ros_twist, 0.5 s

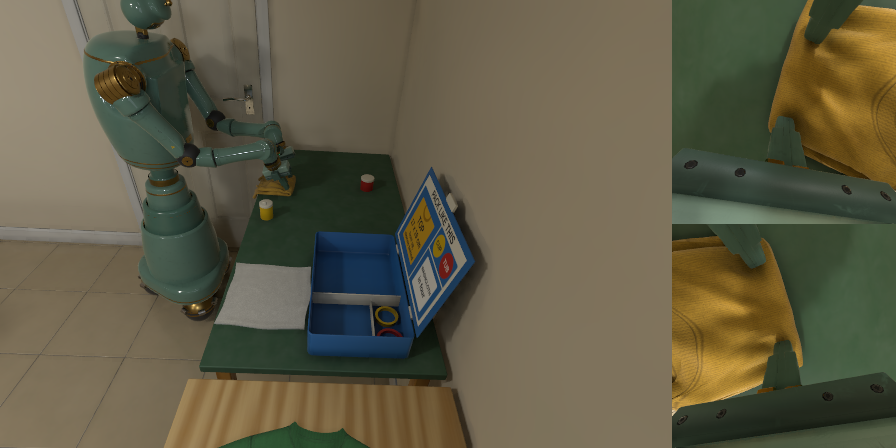R 568 -74 792, 36 19 -91, 93 -8 35, 0. L 570 37 790, 37 -20 -91, -93 -7 -36, 0. Base. Camera 755 -1423 1597, 2 80 -59, 100 1 5

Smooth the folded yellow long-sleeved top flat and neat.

right_twist: {linear: {x: 0.001, y: 0.002, z: -0.005}, angular: {x: 0.00, y: 0.00, z: 0.00}}
right_gripper: {position: 0.000}
left_twist: {linear: {x: 0.002, y: -0.001, z: -0.006}, angular: {x: 0.00, y: 0.00, z: 0.00}}
left_gripper: {position: 0.000}
cmd_vel: {linear: {x: 0.000, y: 0.000}, angular: {z: 0.000}}
